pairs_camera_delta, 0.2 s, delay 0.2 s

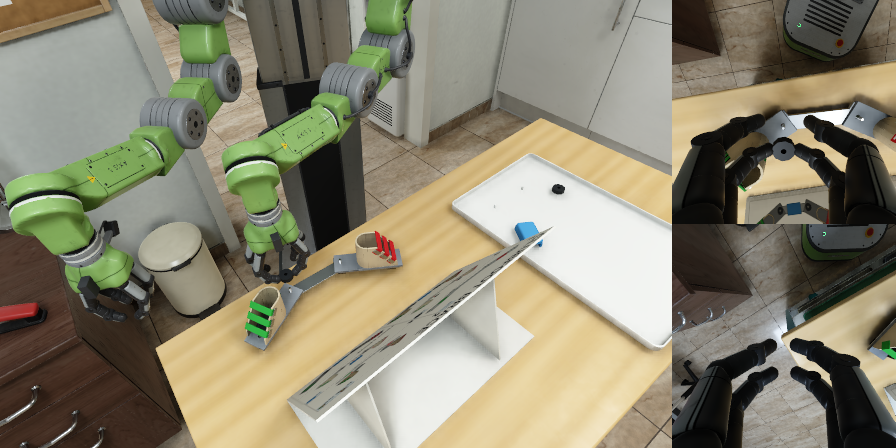R -366 147 726, 10 69 72, 99 -14 0, 13, tips 18 -15 147, 18 15 146, -18 15 146, -18 -15 146. L -106 87 806, 10 68 72, 91 -36 22, 42, tips 18 29 147, 18 -29 146, -18 -19 145, -18 19 145. Base. Camera 713, -10 -69 -72

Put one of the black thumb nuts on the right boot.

R: position x=+0 y=+0 z=+0 rotation rx=-0.1 ry=+0.0 rz=+0.0 grip=+1 thumb thumb_x=+0 thumb_y=+0 thumb_z=+0 index index_x=+0 index_y=+1 index_z=+0 middle middle_x=+0 middle_y=+0 middle_z=+0 ring ring_x=+0 ring_y=+0 ring_z=+0 | L: position x=+0 y=+11 z=+18 rotation rx=-0.3 ry=+0.2 rz=+0.6 grip=+1 thumb thumb_x=+0 thumb_y=+0 thumb_z=+0 index index_x=+0 index_y=-1 index_z=+0 middle middle_x=+0 middle_y=+18 middle_z=-8 ring ring_x=+0 ring_y=-18 ring_z=-8 | base forward=+0 left=+0 turn_left=+0.0
